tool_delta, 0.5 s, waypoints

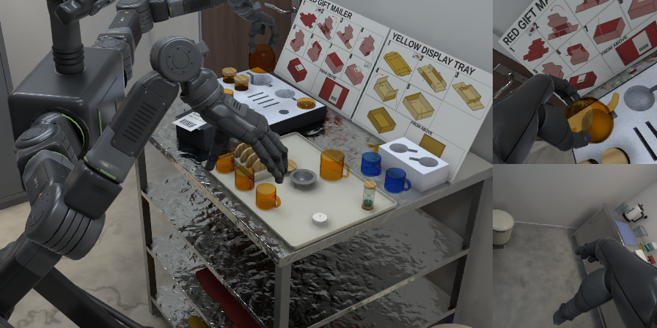R -1 621 977, 0 100 -1, 99 0 -13, 96, tips 15 -12 123, 21 106 124, 4 106 125, -13 107 122, -28 104 102. L 54 864 2082, -1 100 0, -82 -1 -57, 54, tips 15 -10 124, 24 -79 126, 6 -80 125, -10 -42 56, -22 -42 51. Base. Camera 1036, 0 53 85, 100 0 0

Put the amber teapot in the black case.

R500500500 L476492540501500500485t501477497i499511499m499513497r500499499l501501500 B500500500
